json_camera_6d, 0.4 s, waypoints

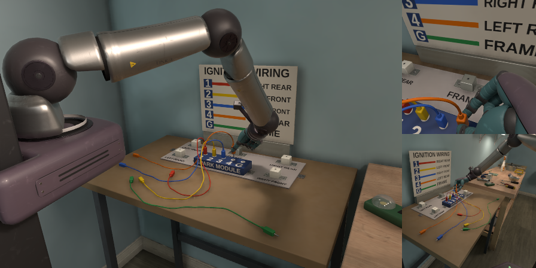R 126 51 1102, -54 65 54, 47 -30 83, 2, tips 15 33 124, 16 56 126, 6 45 63, -10 43 56, -22 42 51. Base. Camera 503, -5 -94 -33
{"arm": {"position": [0.126, 0.051, 1.102], "rotation": [-0.700, -0.699, 0.144, 0.472, -0.302, 0.828], "gripper": 0.002, "thumb": [0.015, 0.033, 0.124], "index": [0.016, 0.056, 0.126], "middle": [0.006, 0.045, 0.063], "ring": [-0.010, 0.043, 0.056], "little": [-0.022, 0.042, 0.051]}, "base": [0.000, 0.000, 0.000]}

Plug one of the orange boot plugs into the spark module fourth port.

{"arm": {"position": [0.125, 0.054, 1.103], "rotation": [-0.688, -0.716, 0.120, 0.464, -0.307, 0.831], "gripper": 0.000, "thumb": [0.017, 0.052, 0.117], "index": [0.020, 0.036, 0.117], "middle": [0.006, 0.045, 0.062], "ring": [-0.010, 0.043, 0.056], "little": [-0.021, 0.041, 0.052]}, "base": [0.000, 0.000, 0.000]}
